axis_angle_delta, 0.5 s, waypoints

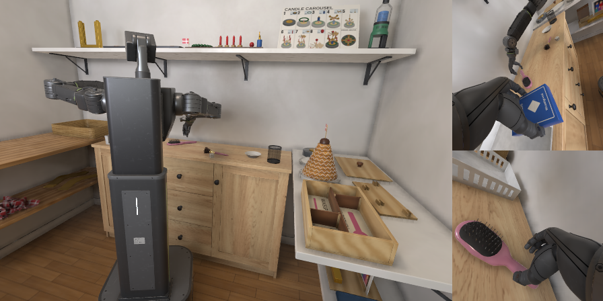R 686 -141 52, -1 0 -100, 92 38 -1, 47, tips 13 10 105, 18 69 106, 3 69 105, -10 70 102, -23 71 92. L 500 221 205, 0 0 -100, -36 93 0, 43, tips 13 -2 105, 13 -78 106, 5 -37 53, -8 -36 47, -18 -35 43. Base. Camera -1032 -262 422, 96 -11 -27, -10 -99 4

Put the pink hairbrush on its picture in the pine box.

right position: 0.4 0.3 -5.4; rotation: -0.09 -0.35 -0.93 1.2; gripper: 4.7; thumb: 0.0 0.0 0.0; index: 0.0 0.0 0.0; middle: 0.0 0.0 0.0; ring: 0.0 0.0 0.0
left position: 0.0 0.0 0.0; rotation: -0.10 0.32 -0.94 0.1; gripper: 2.9; thumb: 0.0 -1.4 0.1; index: 0.1 1.3 0.1; middle: 0.0 0.0 0.0; ring: 0.0 0.1 0.0; little: 0.0 0.0 0.0
base: 0.0 0.0 0.0
